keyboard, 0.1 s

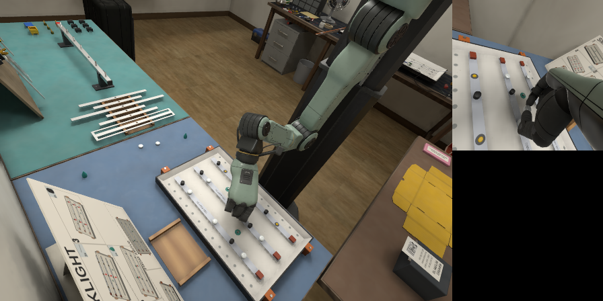R 186 621 367, -2 100 -3, -4 -3 -100, 3, tips 22 38 129, 24 70 130, 8 52 85, -13 49 76. Base. Camera 1469, 17 70 69, 97 -23 0

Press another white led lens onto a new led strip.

> d24 s4 q3 x2
